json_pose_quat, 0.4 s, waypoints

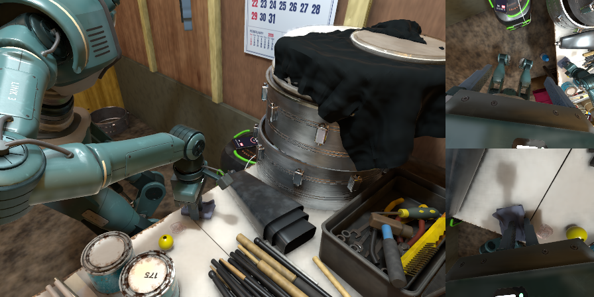R 314 -336 14, 3 4 -100, -40 -92 -5, 18. L 352 -1 387, 0 0 -100, 0 -100 0, 110. Camera 303 -801 516, 14 81 -57, 98 -19 -2
{"right": {"position": [0.314, -0.336, 0.014], "rotation": [0.023, -0.979, 0.202, -0.009], "gripper": 0.018}, "left": {"position": [0.352, -0.001, 0.387], "rotation": [0.000, 1.000, 0.000, 0.000], "gripper": 0.110}}

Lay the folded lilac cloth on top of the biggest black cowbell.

{"right": {"position": [0.316, -0.332, 0.011], "rotation": [0.020, -0.979, 0.202, -0.006], "gripper": 0.009}}
